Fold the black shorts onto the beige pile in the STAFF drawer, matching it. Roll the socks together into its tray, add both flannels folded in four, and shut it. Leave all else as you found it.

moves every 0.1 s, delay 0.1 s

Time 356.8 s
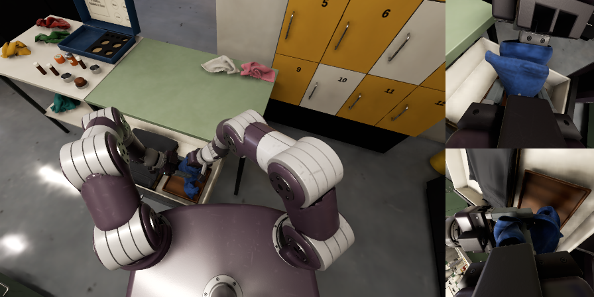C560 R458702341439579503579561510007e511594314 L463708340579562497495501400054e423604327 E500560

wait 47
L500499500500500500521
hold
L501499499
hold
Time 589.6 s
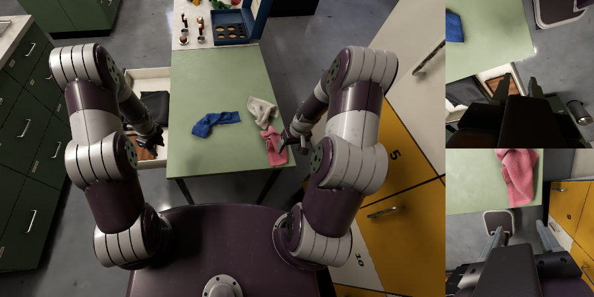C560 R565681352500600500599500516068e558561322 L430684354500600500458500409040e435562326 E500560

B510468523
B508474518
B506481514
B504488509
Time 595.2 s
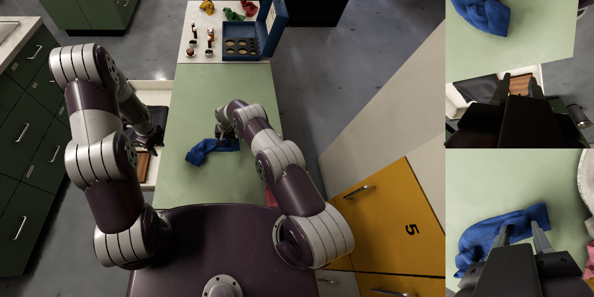C560 R503720383506600500599494488048e517614336 L430684353500600500458500409040e436561325 E500560

hold
hold
R501500499500500500488
hold
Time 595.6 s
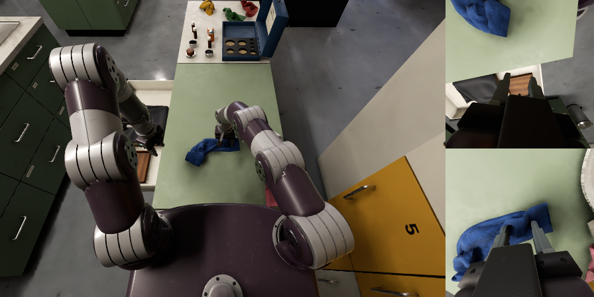C560 R503722383505600500599495488048e517616336 L430684353500600500458500409040e436561326 E500560

hold
R501500498500500500497
hold
R501500499
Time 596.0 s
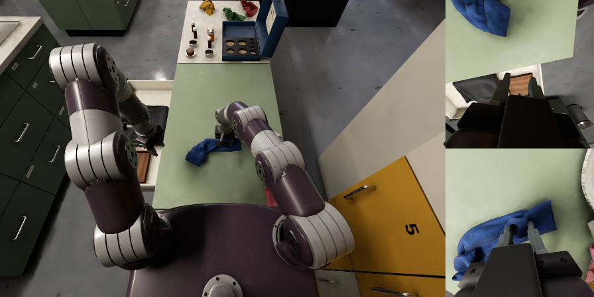C560 R503722383505600500599495488033e517615336 L430684353500600500458500409040e436561326 E500560

R501500499500500500490
hold
hold
R500500499500500500490
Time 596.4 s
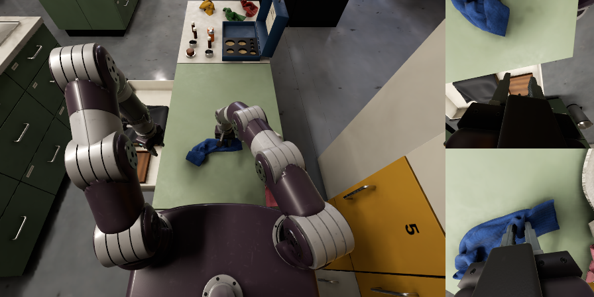C560 R503722383505600500599495488024e517616336 L430684353500600500458500409040e436561326 E500560

R500500499500500500490
R501499499500500500497
hold
hold
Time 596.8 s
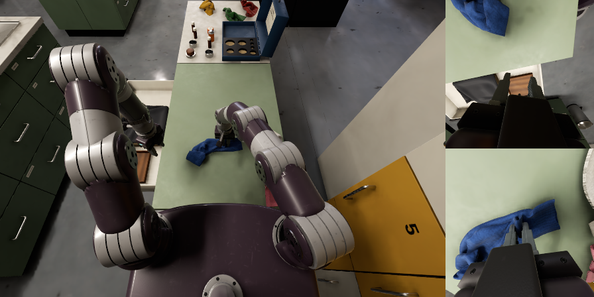C560 R502722383505600500599495488013e517616336 L430684353500600500458500409040e436561326 E500560

hold
R501500498500500500494
R500500499500500500494
hold
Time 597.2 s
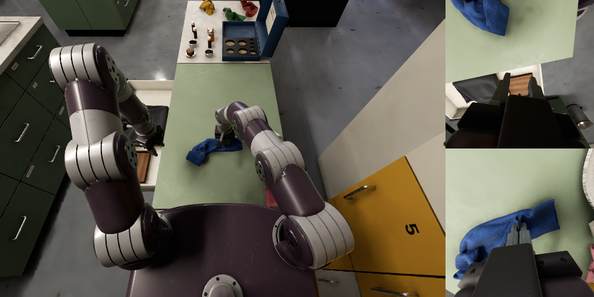C560 R502722383505600500599495488006e517616336 L430684353500600500458500409040e436561326 E500560

hold
hold
R501500498500500500490
hold
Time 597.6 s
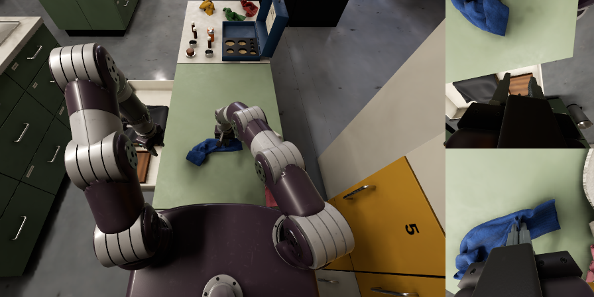C560 R502722383505600500599495488006e517616336 L430684353500600500458500409040e436561326 E500560

hold
hold
hold
R495482499500494503500
R490467499500488505500
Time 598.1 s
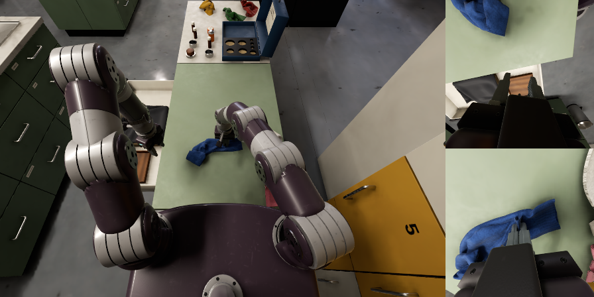C560 R502721383504600500599496489005e517616336 L430684353500600500458500409040e436561326 E500560

R489470498499485503500
R491481497499484501500
R492486498500483500500
R492487498500483500500
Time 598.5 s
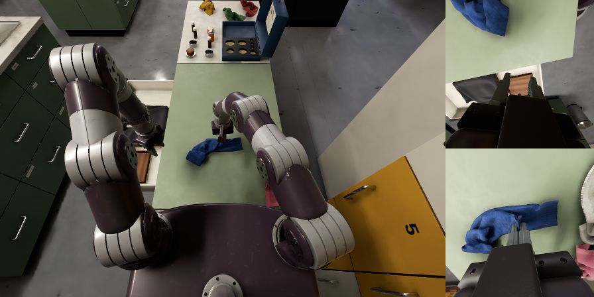C560 R497710383500600500599500512005e516605336 L430684353500600500458500409040e436561326 E500560

R492487499500483500500
R493488498500485500500
R496492498500491500500 L501499499
hold
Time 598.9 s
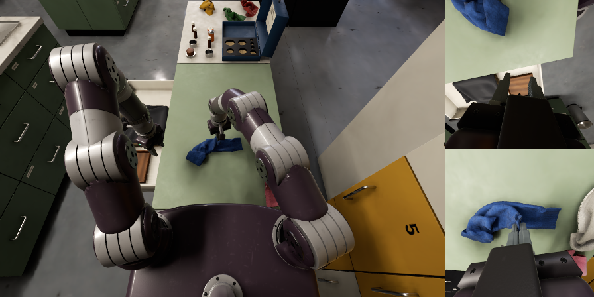C560 R494705382500600501594499535005e514601335 L430684353500600500458500409040e436561326 E500560

R501499499
hold
hold
R501499499500499501500
R501499499500495500500
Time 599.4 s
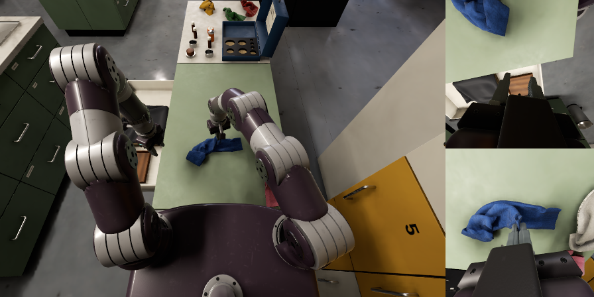C560 R494705382500600500593500536005e514601335 L430684353500600500458500409040e436561326 E500560

R500499499500489500500
R499498498500484500500
R500498498500482500500
R500498499500482500500
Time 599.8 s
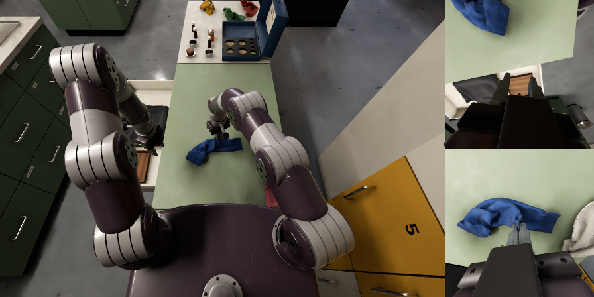C560 R493705382500600500585500553005e514600335 L430684353500600500458500409040e436561326 E500560

R500498499500482500500
R500498499500483500500
R500498499500483500500
R500498499500482500500
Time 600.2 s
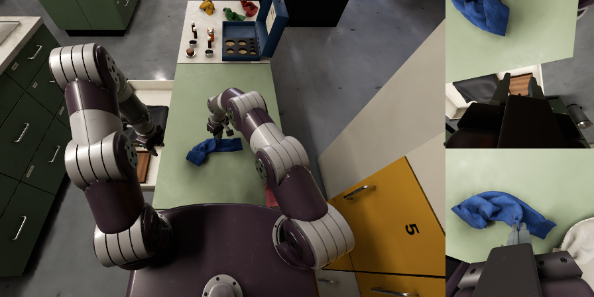C560 R493704382500600500568500574005e514600335 L430684353500600500458500409040e436561326 E500560

R500498499500482500500
R500499499500483500500
R500499499500483500500
R500498499500482500500
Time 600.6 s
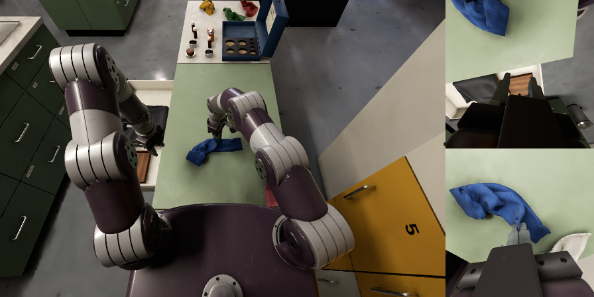C560 R492704382500600500545500589005e513600335 L430684353500600500458500409040e436561326 E500560

R500498499501482500500
R500498498501483500500
R500498498500483500500
R500498499500482500500
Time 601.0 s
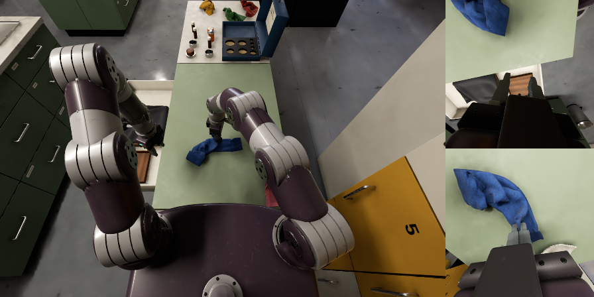C560 R492704382500600501520499598005e513600334 L430684353500600500458500409040e436561326 E500560

R500498499500482500500
R499498499500483500500
R499498499500483500500
R500498499500482500500
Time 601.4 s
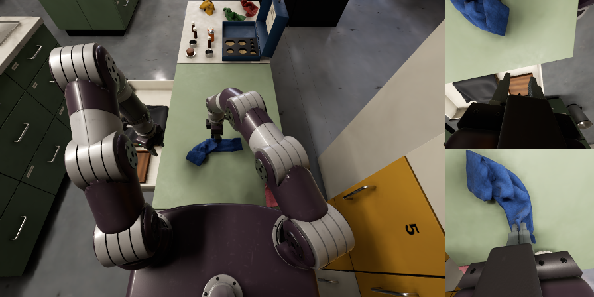C560 R491703382500600500493500600005e513600334 L430684353500600500458500409040e436561326 E500560

R501498499500482500500
R502499499500482500500
R502499499500482500500
R501499499500482500500
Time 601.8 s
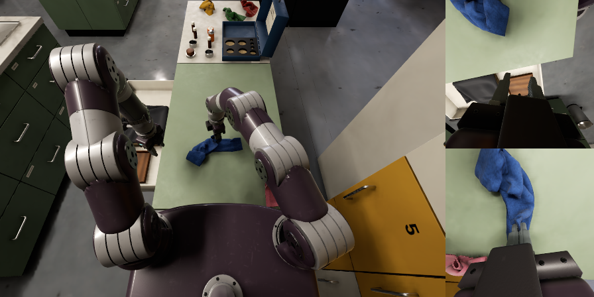C560 R491703382500600500465500594005e513600334 L430684353500600500458500409040e436561326 E500560

R501499499500482500500
R501499499500482500500
R502499499501482500500
R502499499501482500500
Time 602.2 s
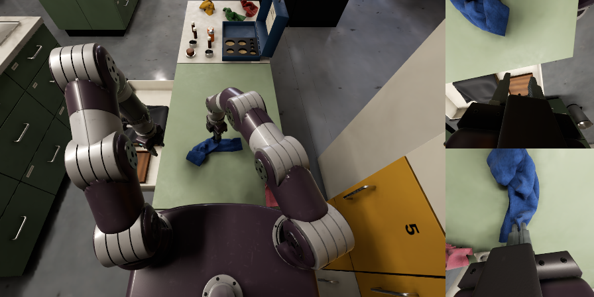C560 R491703382500600500441500581005e513600334 L430684353500600500458500409040e436561326 E500560

R501499499500482500500
R501499499500482500500
R501499499500482500500
R502499499500482500500
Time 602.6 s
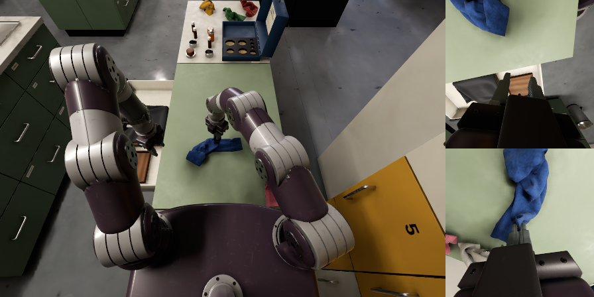C560 R492703382500600500421500561005e513600334 L430684353500600500458500409040e436561326 E500560

R502499499500483500500
R501498499500483500500
R501499499500482500500
R501499499500482500500
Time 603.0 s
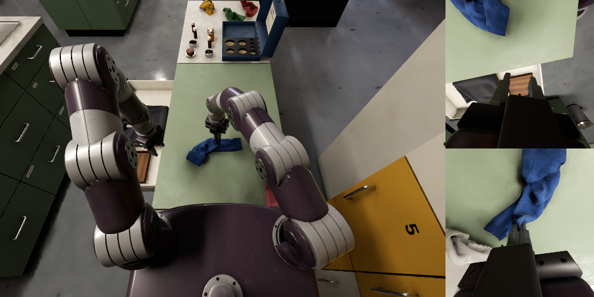C560 R492703382500600500407500537005e513600334 L430684353500600500458500409040e436561326 E500560

R502499499500482500500
R502499499500482500500
R501499499500482500500
R501499499500486500500
